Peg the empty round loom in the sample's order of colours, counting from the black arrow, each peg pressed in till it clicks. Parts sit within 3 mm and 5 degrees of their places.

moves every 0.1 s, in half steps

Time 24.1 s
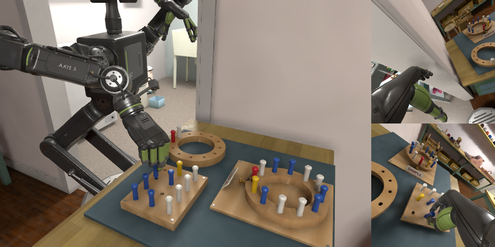C525 R482591386500600500576500436002t515534624i516558625m506543574r490540566l479539560e389526409 L492533514500600500403500526096t515512623i521394624m504394625r487393622l472396602e498491592

R505434522500496500500
R516438546500494498500t501508498i501493498m500500497r500500497l501500497
R525454572498494498500m500500497r500500497l501500497
R531476587498494500500m500500497r500500497
R533492591500494500500m500500497r500500497l500500498e536518480
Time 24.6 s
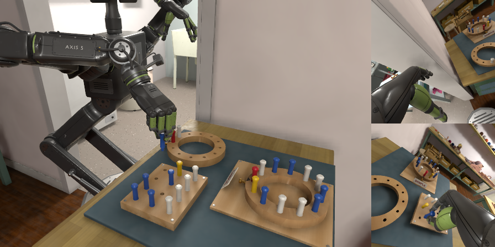C525 R486577397501600499579499439000t515535624i516558625m506544569r490540562l479539555e391525408 L492533514500600500403500526096t515512623i521394624m504394625r487393622l472396602e498491592

R533500591500494498500m500500497r500501497l500500498e544520479
R531502589500494498500e548502484
R531500589500494498500m500500497r500501498l500501498e554466497
R533498591500494498500e562428515
R536498594500492498500e570418526
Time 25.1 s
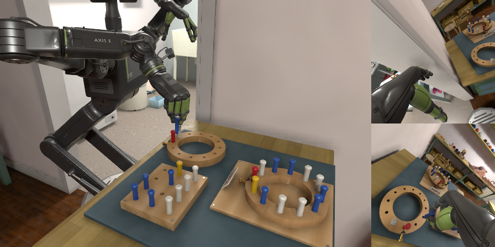C525 R494577421501600499582498443001t515535624i516558625m506544565r490541558l479540552e405519406 L492533514500600501403500526096t515512623i521394624m504394625r487393622l472396602e498491591

R534500595500492498500m500501498r500501499l500501499
R531514589500492500500
R528528581502492500500
R521548558502494498500r499501499l500501499
R510560533
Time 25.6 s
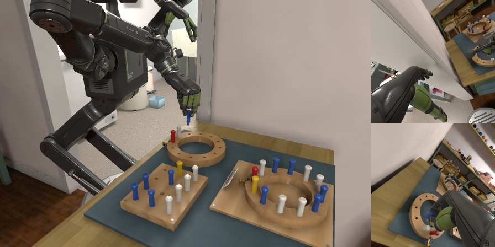C525 R503583445501600498586498449001t515535624i516558625m506545563r490542557l478541551e426504415 L492533514500600500403500526096t515512623i521394624m504394625r487393622l472396602e498491591

R504548514500498498500
R500524504
hold
hold
hold
R498502502
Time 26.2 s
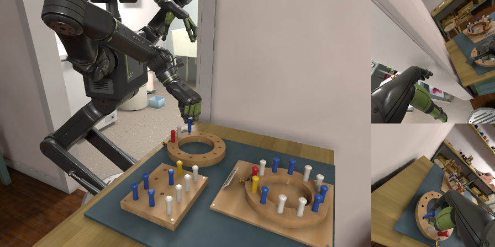C525 R504590446502600498587497450001t515535624i516558625m506545563r490542556l478542551e431505414 L492533514500600500403500526096t515512623i521394624m504394625r487393622l472396602e498491591

hold
hold
hold
R498502502
R498504504
R498508504
